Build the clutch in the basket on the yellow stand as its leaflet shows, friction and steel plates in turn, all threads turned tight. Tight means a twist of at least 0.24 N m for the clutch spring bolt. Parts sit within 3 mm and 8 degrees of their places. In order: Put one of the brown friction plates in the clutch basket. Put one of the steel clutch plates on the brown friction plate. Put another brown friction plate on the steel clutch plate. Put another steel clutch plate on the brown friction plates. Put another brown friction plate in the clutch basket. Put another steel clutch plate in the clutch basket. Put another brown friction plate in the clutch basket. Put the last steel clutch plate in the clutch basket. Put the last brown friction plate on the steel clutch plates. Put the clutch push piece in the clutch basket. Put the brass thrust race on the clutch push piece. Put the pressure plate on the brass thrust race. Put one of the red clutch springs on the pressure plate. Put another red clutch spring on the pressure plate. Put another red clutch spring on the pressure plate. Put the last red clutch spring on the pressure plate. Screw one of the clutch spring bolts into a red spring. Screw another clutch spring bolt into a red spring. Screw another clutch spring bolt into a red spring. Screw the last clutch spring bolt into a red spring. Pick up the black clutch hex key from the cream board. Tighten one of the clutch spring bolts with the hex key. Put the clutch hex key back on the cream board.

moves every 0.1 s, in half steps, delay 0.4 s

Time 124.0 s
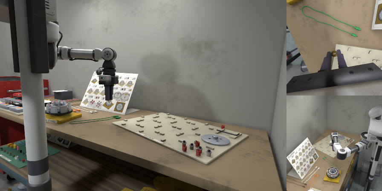C509 R454545486501600500542500591019e366488484

R396500530501496502500e432512427
R397500526
R395500522500498500500
R393500517500498500500
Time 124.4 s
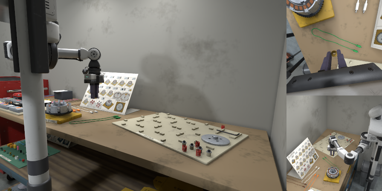C509 R432545495501600499540500592019e348488470

R393500510
R394502506501496502500
R403506502
R419512499
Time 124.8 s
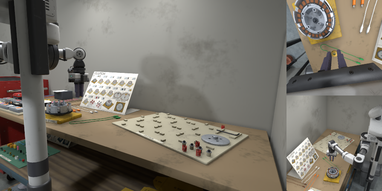C509 R409545500501600500538500593019e334490453

R451520498
R480524498
R496516501
hold
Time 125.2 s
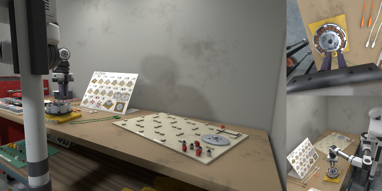C509 R387546501501600500536500593019e326491437

hold
hold
R502500499
hold
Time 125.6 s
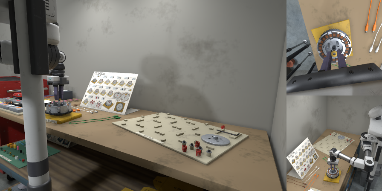C509 R382550501500600500536500593019e324493432

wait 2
R500502500
R497510499502498499500
R497526499
R500538500
R500536500
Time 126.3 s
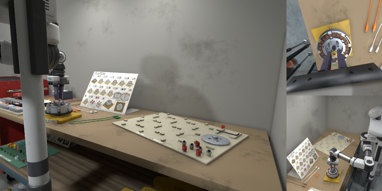C509 R382550501500600500536500593019e324493432

R500528500500500500510
R500514500
hold
R500500500
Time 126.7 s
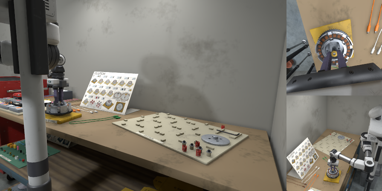C509 R382555501500600501535499594019e324496431

hold
hold
hold
hold
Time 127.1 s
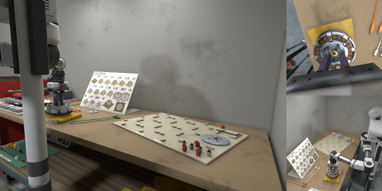C509 R382559501500600501535499594028e324497431

R500484500
R500468500
R500450500e501480502
R506444500
R544454497500504500500
R583472494500506500500
R603486491500506500500
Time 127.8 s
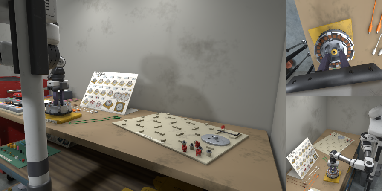C509 R382555501500600501535499594029e324495431

R610496487500506500500
R611500484500506500500
R611500484500506500500
R610500482499508498500e557500584
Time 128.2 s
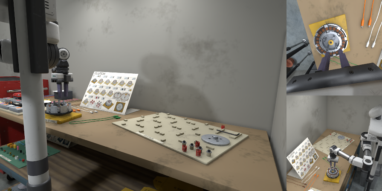C509 R391546500500600501538499593029e326491437

R609500478499508498500e565506583
R608500476500506500500
R608500475500506500500
R607500473499506498500
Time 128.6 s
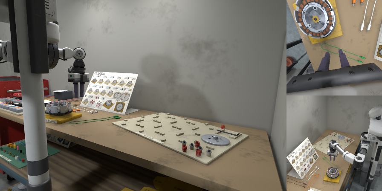C509 R415545497500600501542499591029e336489455

R606500471499506498500
R606500469500508500500
R605500467500508500500
R605500467500506500500
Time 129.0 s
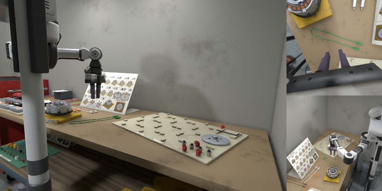C509 R439545493500600501546500589029e351488473

R606500464500506500500
R606500463499506498500
R603500461501506497500
R602500460502508499500
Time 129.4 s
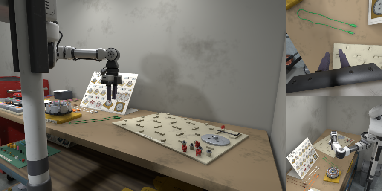C509 R462545486500600500551500586029e373487487

R604500459500508500500e612506509
R604500459499506498500
R602500458499506498500
R601500456500506500500
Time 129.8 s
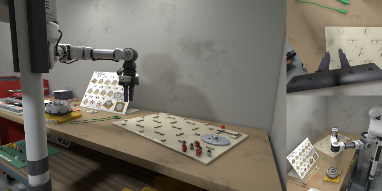C509 R486545478500600500555500584029e397486495

R600500454502506499500
R600500454501508497500
R600500454499508498500
R600500454500506500500
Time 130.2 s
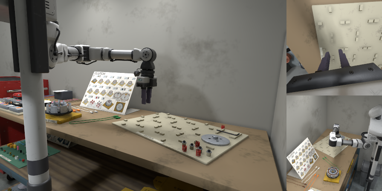C509 R508545469500600500559500581029e422487495

R602500451502506499500
R602500451501506497500
R600500452499506498500
R600502452499506498500
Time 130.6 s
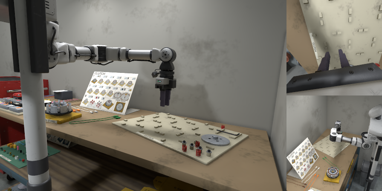C509 R530545459500600500563500577029e445486489

R600506452501508497500
R596520453502508499500
R588538456502506499500
R573562466501506497500
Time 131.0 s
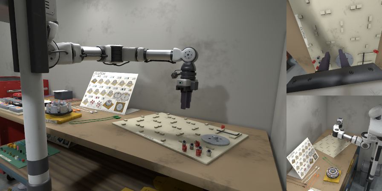C509 R550545450500600500566500575029e467487476

R555576476501506497500
R530570489499504498500
R511552496
R501528502
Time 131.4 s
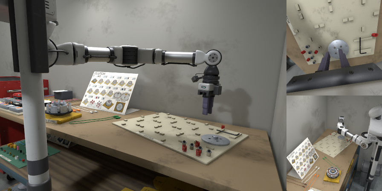C509 R573550438499600500570501571029e485490457

hold
hold
R501500502
hold
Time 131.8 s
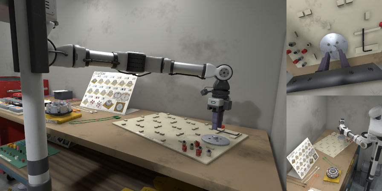C509 R581564435500600499572501569029e492498446

hold
hold
R500514500
R498528501
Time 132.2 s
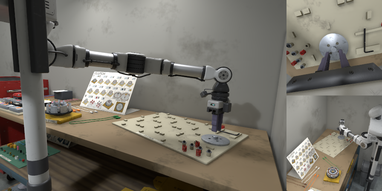C509 R581565435500600499572500569029e491498447

R497532499
R497528499
R500522500
R500516500
R500510500
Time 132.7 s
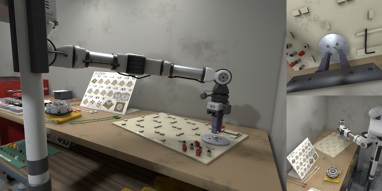C509 R580568435500600499572500569029e491500446

hold
hold
R500500500500502500480
hold
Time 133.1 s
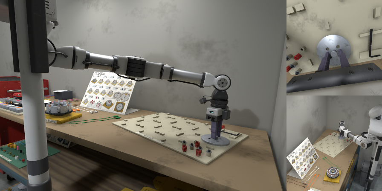C509 R580573435500600499572500569029e491502446

hold
hold
hold
hold
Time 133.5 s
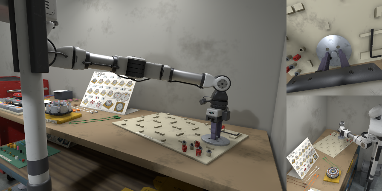C509 R580573435500600499573500569029e491503446

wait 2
R500478500
R498454501
R489424504500496500500
R475406509500494500500
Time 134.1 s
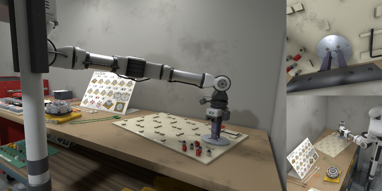C509 R580573435500600499573500569020e491503446

R457404515500494500500
R438418522500494500500
R421436530498492501500
R410452534499494503500e429480580
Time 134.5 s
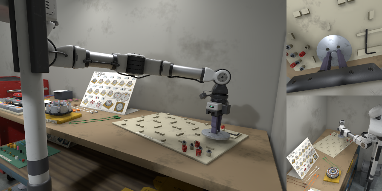C509 R579564435500600500572500569020e490498449

R403472538499494503500
R400488542499494503500
R396496543498494501500
R396500543498494501500
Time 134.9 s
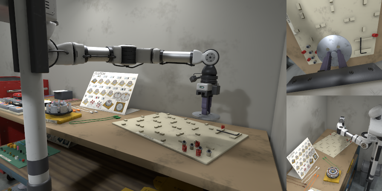C509 R569548439501600500569499572020e480488464

R399500544499492503500
R399500544501492502500
R399500544500494500500
R399500544498494501500
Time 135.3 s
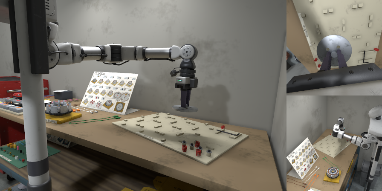C509 R548543447501600500566500575020e461486480

R400500546499494503500
R402500545499494503500e391504522
R401498544500494500500e393510515
R399498544500494500500e386506507
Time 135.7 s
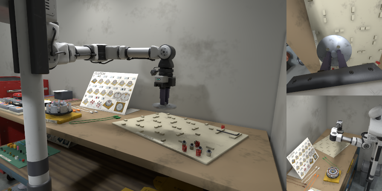C509 R524543457501600500562499579020e439485491

R399500544498494501500
R401500544499494503500
R401498544501492502500
R400500542500492500500
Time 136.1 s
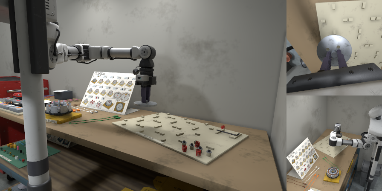C509 R502543467501600500558500582020e416486496

R400498540500494500500
R399498538500494500500
R399500538498494501500
R399500538498494501500e400512446
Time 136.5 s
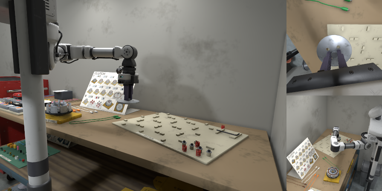C509 R480543476500600500554500584020e391486493

R398498536501494502500e407514442
R397500532501494502500e413508435
R396500530501494502500
R396498530500494500500
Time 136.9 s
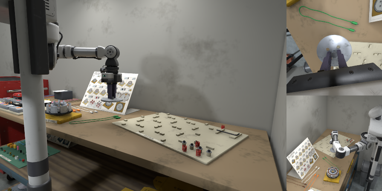C509 R458543485501600500550500587020e367487484

R396498529500494500500
R395500527500494500500
R395500522500492500500
R395498520501492502500
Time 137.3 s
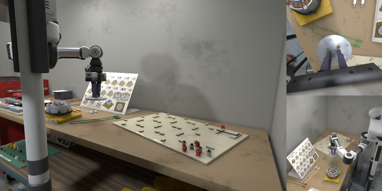C509 R435543492500600500546500589020e348489470

R393498517501494502500e458512424
R393500515500494500500e465514425
R402506511500494500500
R418512508
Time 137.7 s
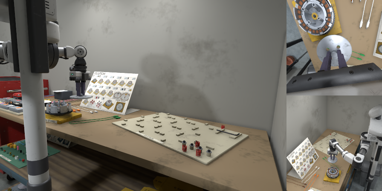C509 R415543497501600500542500591020e334491452

R451518505501498502500
R481522500
R498514501
R500504500
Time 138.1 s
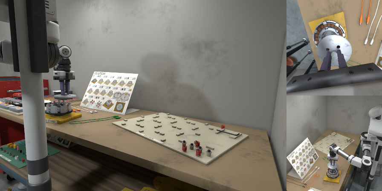C509 R389543500501600500537500593020e326493436

hold
hold
hold
hold
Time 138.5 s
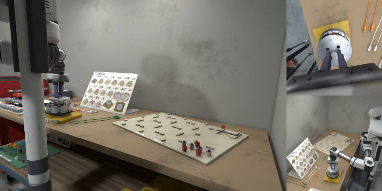C509 R382547501500600500536500593020e324495432

hold
R500502500500498500500
R498506501
R498514501
R500520500
R500522500
R500522500
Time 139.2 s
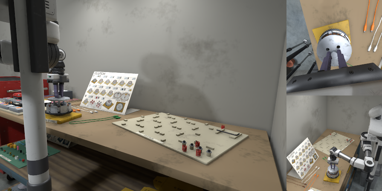C509 R382547501500600500536500593020e324495432

R500520500
R500520500502500499510
R500512500500500500507
R499504498500500500500
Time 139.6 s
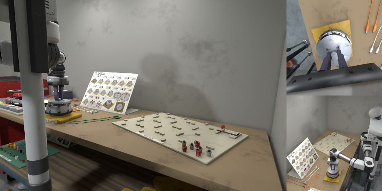C509 R382551501500600500535500594020e324497432

hold
R500500500
hold
hold
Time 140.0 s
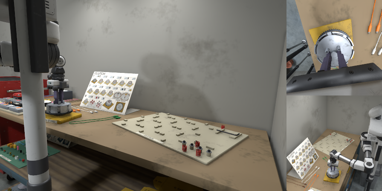C509 R382556501500600500535500594025e324499431

hold
hold
hold
R500490500
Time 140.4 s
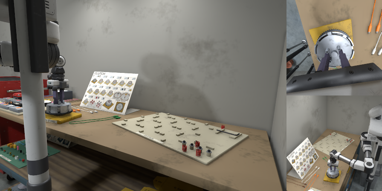C509 R382556501500600501535499594030e324499431

R500478500
R500464500
R506458500
R544464493499496496500
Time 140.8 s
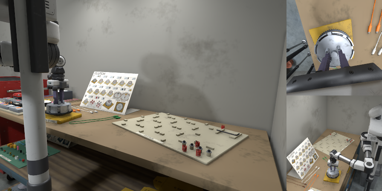C509 R382555501500600501535499594027e324499431

R585474489497492492497
R605486486497490492500e525504563
R611496484497490491500e530512568
R613500483497492491500
